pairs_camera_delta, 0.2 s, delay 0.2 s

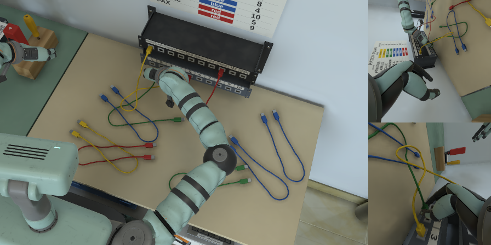R -96 -168 1304, 17 -14 98, -94 -32 12, 4, tips 13 27 104, 14 49 105, 6 38 53. L -434 -221 1163, -2 -29 96, -100 -2 -3, 13, tips 13 -21 104, 13 -58 105, 6 -36 62. Base. Camera 1219, 3 -42 -91

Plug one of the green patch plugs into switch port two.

R: position x=+0 y=-2 z=+1 rotation rx=+1.9 ry=-0.5 rz=+0.9 grip=-4 thumb thumb_x=+1 thumb_y=+5 thumb_z=-1 index index_x=+1 index_y=-5 index_z=-1 middle middle_x=+0 middle_y=+0 middle_z=+1 | L: position x=+0 y=+0 z=+0 rotation rx=-0.1 ry=+0.0 rz=+0.0 grip=-1 thumb thumb_x=+0 thumb_y=+0 thumb_z=+0 index index_x=+0 index_y=+0 index_z=+0 middle middle_x=+0 middle_y=+0 middle_z=+0
